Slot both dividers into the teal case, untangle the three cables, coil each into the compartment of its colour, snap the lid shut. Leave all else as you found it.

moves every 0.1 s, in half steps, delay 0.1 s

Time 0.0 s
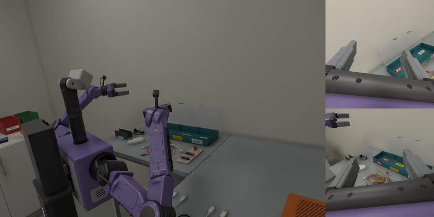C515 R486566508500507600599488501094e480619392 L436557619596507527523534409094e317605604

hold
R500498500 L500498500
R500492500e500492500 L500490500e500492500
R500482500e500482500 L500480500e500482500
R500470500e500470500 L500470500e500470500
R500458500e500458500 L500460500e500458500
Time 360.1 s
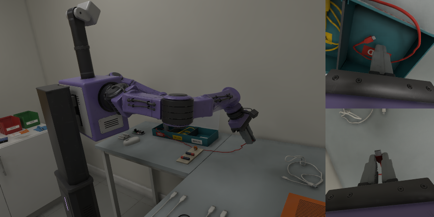C515 R582606473541591500434529431014e505544411 L491634610500600501408500540000e417541619

L494450492499352498500
L494470495499348498500
L495484496500346500500
L497494500500346500500
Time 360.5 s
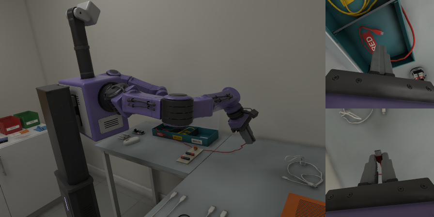C515 R582606473541591500434529431014e505544411 L491625609501600500407501464000e414537621

L500498500500346500500
L500500500499346498500
L500500500499346498500
L500500500499346498500
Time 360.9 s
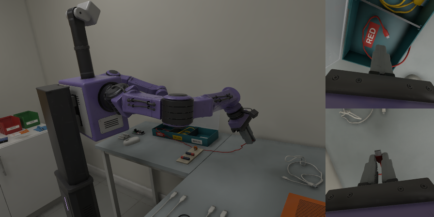C515 R582606473541591500434529431014e505544411 L491624609500600501463501407000e413538621

L499500498500346500500
L498500497500346500500
L496500495500346500500
L498500497500346500500
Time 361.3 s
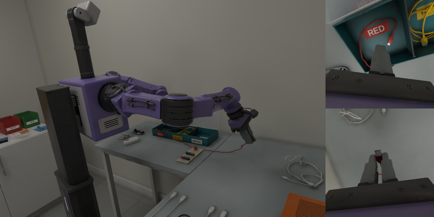C515 R582606473541591500434529431014e505544411 L490624609500600500542500409000e413539622

L500500503500346500500
L502500503499346498500
L501500504499346498500e495524504
L501500502499346498500
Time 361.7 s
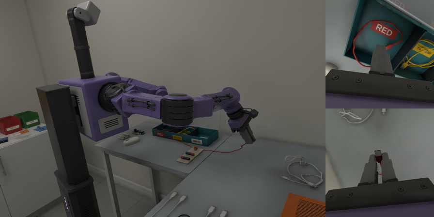C515 R582606473541591500434529431014e505544411 L490624609500600500595500469000e412541622

L500500500500346500500
L500500500500346500500
L500500500500346500500
L500500500500346500500
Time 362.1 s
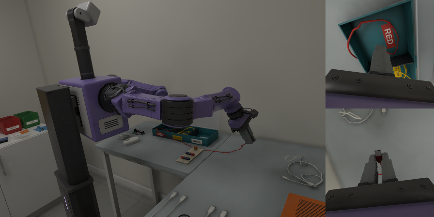C515 R582606473541591500434529431014e504544411 L490624609500600500587500549000e411545623

L500500500500354500500
L498500501500392500500
L500500500499436498500
hold
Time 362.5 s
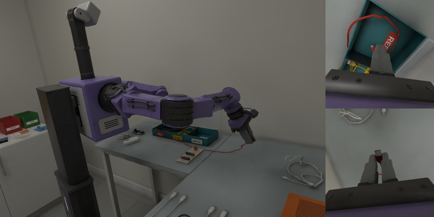C515 R582606473541591500434529431014e504544411 L491624609500600501529499596000e411547623

hold
hold
hold
L519512486501490502526
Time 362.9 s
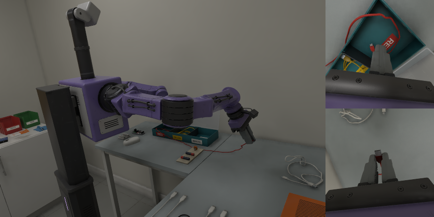C515 R582606473541591500434529431014e504544411 L491624609501600500517500599000e410548623

L537526473500482503500
L541546468500480503500
L531562475
L517572485500492500500
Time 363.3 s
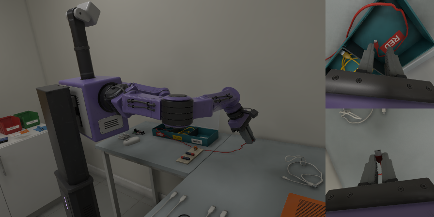C515 R582606473541591500434529431014e504544411 L495628606499600500509500600026e415550620

R498498501 L505572494
L500552497
L500530500
L500512500
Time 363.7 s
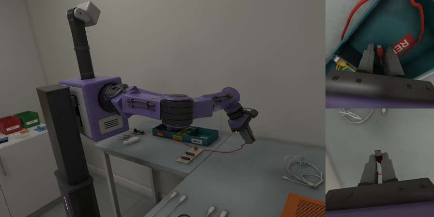C515 R582606473541591500434529431014e504544411 L496638604499600500507500600026e418556617

hold
hold
L500500500500500500474
hold
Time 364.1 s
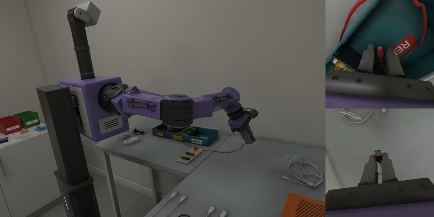C515 R582606473541591500434529431014e504544411 L496639604499600500507500600026e418557616

L500500500
hold
hold
hold
R496476508500500497500
